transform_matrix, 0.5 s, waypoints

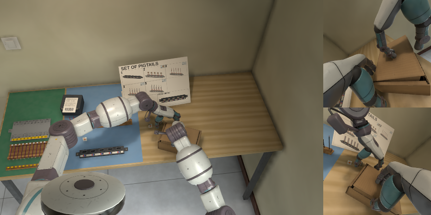R 775 -122 907, -1 1 -100, 100 4 -1, 55, tips 21 22 153, 30 95 154, 5 99 154. L 886 -39 861, 3 -5 -100, -49 87 -6, 91, tips 21 -2 153, 30 -113 155, 6 -113 155. Base. Camera -200 -341 2403, 60 19 -78, 31 -95 1
right matrix: -0.037 0.999 -0.015 0.775 0.999 0.037 0.011 -0.122 0.012 -0.015 -1.000 0.907; gripper: 0.055; thumb: 0.021 0.022 0.153; index: 0.030 0.095 0.154; middle: 0.005 0.099 0.154
left matrix: -0.871 -0.491 0.031 0.886 -0.492 0.869 -0.052 -0.039 -0.001 -0.060 -0.998 0.861; gripper: 0.091; thumb: 0.021 -0.002 0.153; index: 0.030 -0.113 0.155; middle: 0.006 -0.113 0.155
base: 0.000 0.000 0.000

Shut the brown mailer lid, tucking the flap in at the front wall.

right matrix: -0.037 0.990 -0.137 0.764 0.999 0.038 0.006 -0.122 0.011 -0.136 -0.991 0.906; gripper: 0.060; thumb: 0.021 0.018 0.153; index: 0.030 0.099 0.154; middle: 0.005 0.098 0.154
left matrix: -0.871 -0.491 0.031 0.897 -0.492 0.869 -0.052 -0.017 -0.001 -0.061 -0.998 0.903; middle: 0.006 -0.114 0.155
